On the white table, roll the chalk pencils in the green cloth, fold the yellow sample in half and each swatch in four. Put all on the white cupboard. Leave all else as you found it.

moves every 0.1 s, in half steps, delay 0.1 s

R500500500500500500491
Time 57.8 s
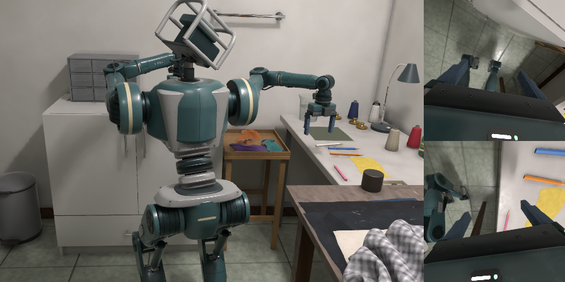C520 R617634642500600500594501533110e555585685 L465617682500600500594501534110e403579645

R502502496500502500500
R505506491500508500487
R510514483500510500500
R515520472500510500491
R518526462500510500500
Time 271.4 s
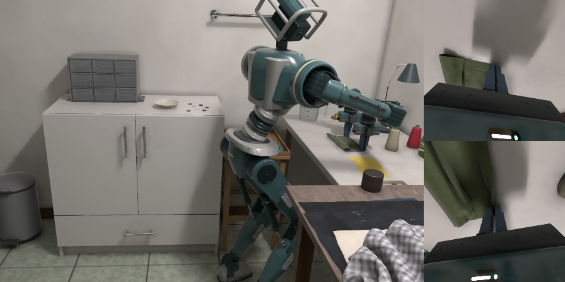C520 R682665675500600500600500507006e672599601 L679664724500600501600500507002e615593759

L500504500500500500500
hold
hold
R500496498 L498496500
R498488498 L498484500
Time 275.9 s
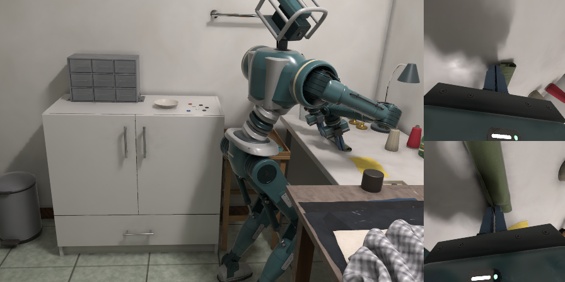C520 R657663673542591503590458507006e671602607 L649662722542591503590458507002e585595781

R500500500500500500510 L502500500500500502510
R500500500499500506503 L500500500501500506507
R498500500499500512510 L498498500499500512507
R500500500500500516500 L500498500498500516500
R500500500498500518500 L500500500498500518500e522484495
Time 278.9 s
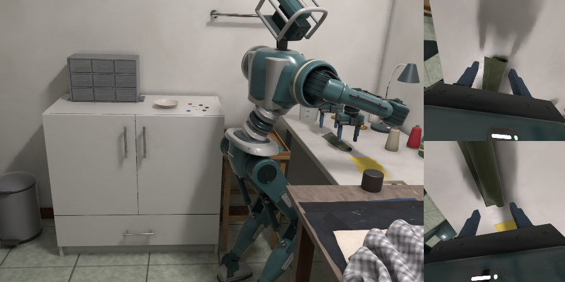C520 R661653672500600500600500507066e672597599 L653652723500600500600500507066e600586775

hold
R500500500
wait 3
R500510502500500500497e502496500 L504510500500500500497
R502520502500500500494 L510522497500500500494
R502528502 L512528497
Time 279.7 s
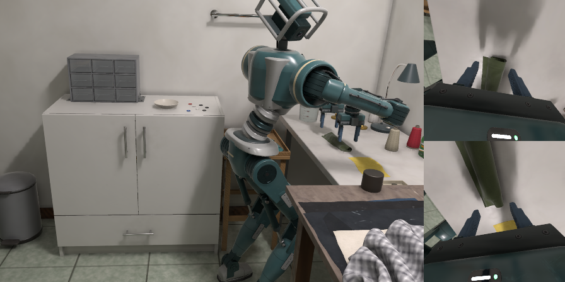C520 R662653672501600500600499507063e673596599 L654652723500600500600500507063e601587774

R502532502 L510530497
R500528502 L504528500
R500522502 L502522500
R500518500 L502518500
R500518500 L500518500
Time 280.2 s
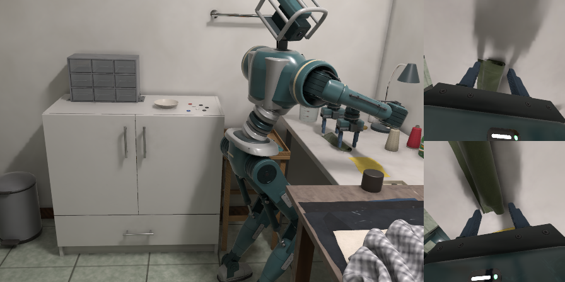C520 R662661673500600499600500507060e672599599 L656660722500600500600500508060e602590772

R500514500 L498514500
R500508500 L500508500
hold
hold
L500500500
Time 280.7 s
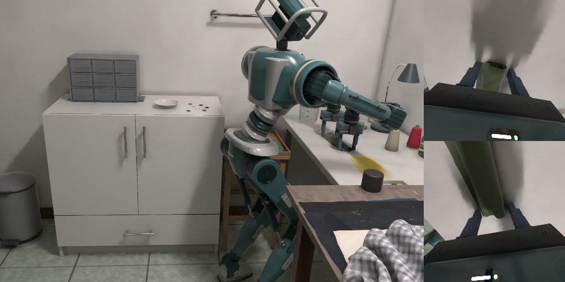C520 R662664673501600500600500507060e671601599 L656663722500600500600500507060e603592772

R500500500
R500500500500500500495 L500500500500500500495
hold
R500500500500500500495 L500500500500500500496
hold
R500500500500500500495 L500500500500500500495
hold
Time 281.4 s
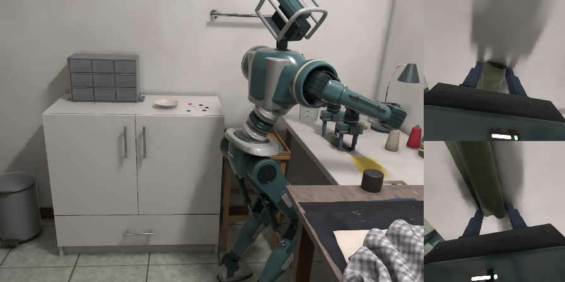C520 R662664673501600500600500507053e671601599 L656663722500600500600500507053e603592772

R500500500500500500495 L500500500500500500495
hold
R500500500500500500496 L500500500500500500496
hold
hold
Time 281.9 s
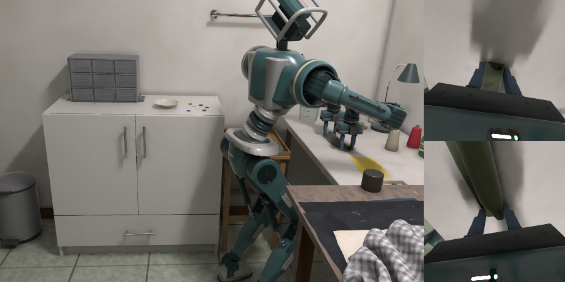C520 R662664673501600500600500507039e671601599 L656663722500600500600500507039e603592772

hold
R500500500500500500495 L500500500500500500495
hold
R500500500500500500497 L500500500500500500497
hold
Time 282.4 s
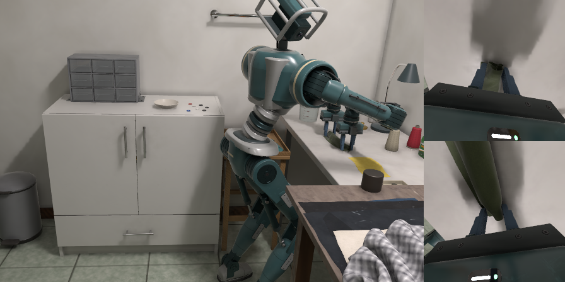C520 R662664673500600500600500507031e671601599 L656663722500600500600500507031e603592772

hold
hold
R500500500500500500495 L500500500500500500495
hold
R500500500500500500497 L500500500500500500497
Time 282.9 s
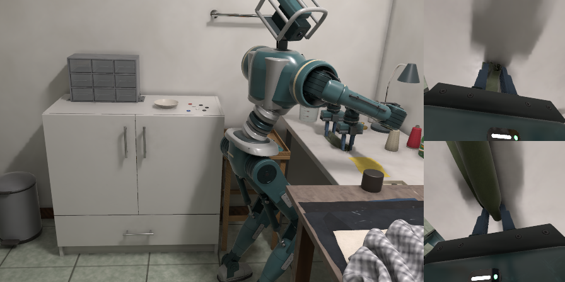C520 R662664673500600500600500507026e671601599 L656663722500600500600500507026e603592772

hold
R500500500500500500495 L500500500500500500495
hold
hold
hold
R500500500500500500495 L500500500500500500495
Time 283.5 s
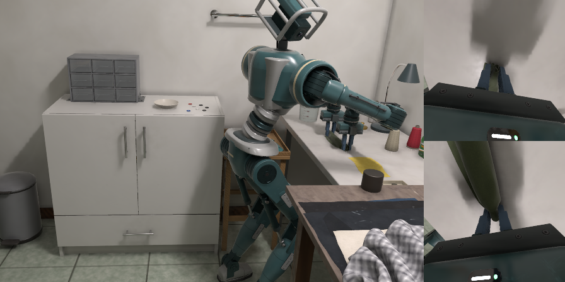C520 R662664673500600500600500507018e671601599 L656663722500600500600500507018e603592772

hold
R500500500500500500496 L500500500500500500496
hold
R500500500500500500497 L500500500500500500497
hold
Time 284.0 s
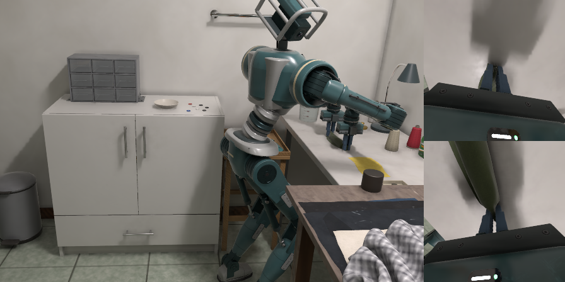C520 R662664673500600500600500507008e671601599 L656663722500600500600500507009e603592772

hold
hold
R502498500 L500498500500500500497
R502494500 L500494500
R502490498 L500490502
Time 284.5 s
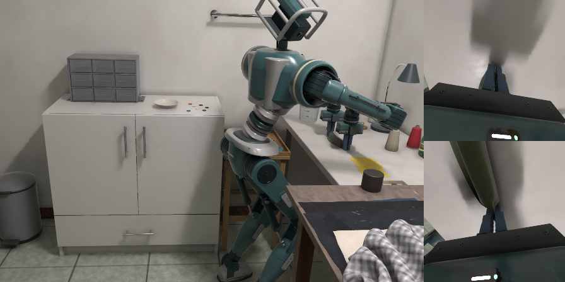C520 R662664673500600500600500507006e671601599 L656662722500600500600500507004e603592772

R500486498 L502486502
R500484500 L502482500
R502482502 L502482500500500500504
R504484500 L502486502
R504488500 L504488502
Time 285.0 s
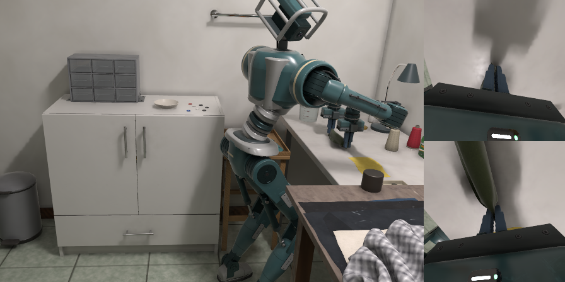C520 R662660673500600500600500507006e672599599 L657659722500600500600500507004e603590772

R509490505500500498500 L511490505502500498500
R516492512500500496500 L517492510502500496500
R526494519500500496500 L528494519500500496500
R535494524502500496500 L537494526500500496500
R540494530502500496500 L544496529502500496500
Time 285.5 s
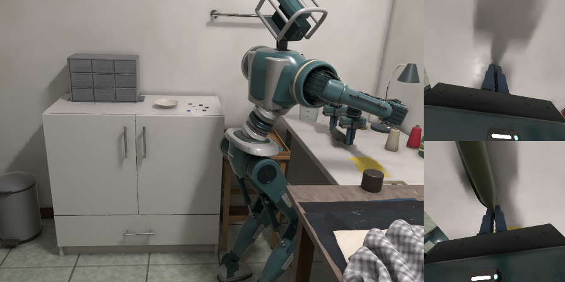C520 R666657675503600499600497507006e673597601 L661656725502600500600498507004e603589772

R544496533502500496500 L546496533501500494500
R544496533501500494500 L546496535
R542498531 L544498531501500494500e511492493
R542500531500500496500 L546500529501500494500
R542500531501500494500 L546500531501500494500
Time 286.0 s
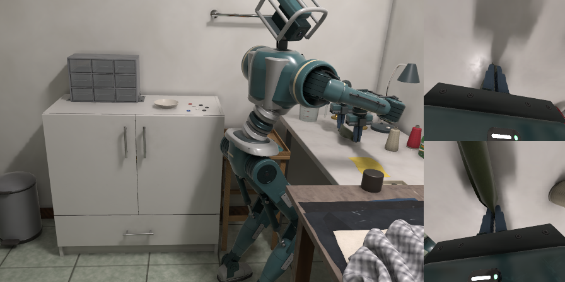C520 R678656683507600500600493507006e673596609 L673655733506600501600493507004e606587770

R544502531501500494500 L548502533
R546504531501500494500 L548504533502500496500
R544504531 L546506531501500494500
R538504528500500496500 L542506527501500494500
R529504521501500494500 L531504521499500494500
